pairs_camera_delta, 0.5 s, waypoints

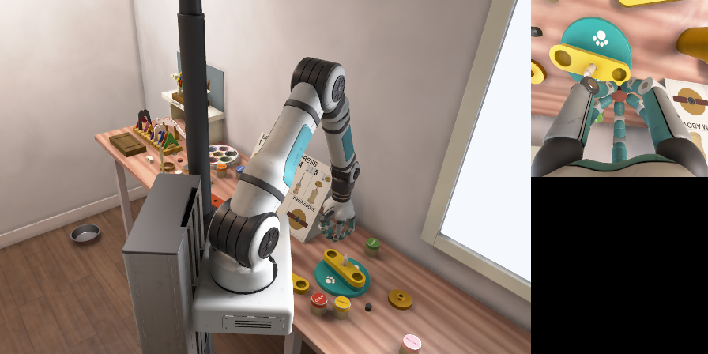R 231 192 1355, -4 85 52, 6 -52 85, 21, tips 0 -19 147, 17 -6 147, 11 15 146, -11 15 147, -18 -6 146. Base. Camera 1004, 4 -85 -52

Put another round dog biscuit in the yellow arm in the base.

position x=-1 y=+30 z=+18 grip=-4 thumb thumb_x=+0 thumb_y=+2 thumb_z=-1 index index_x=-3 index_y=+1 index_z=-1 middle middle_x=-1 middle_y=-1 middle_z=-1 ring ring_x=+2 ring_y=-2 ring_z=-1 little little_x=+1 little_y=+1 little_z=+0
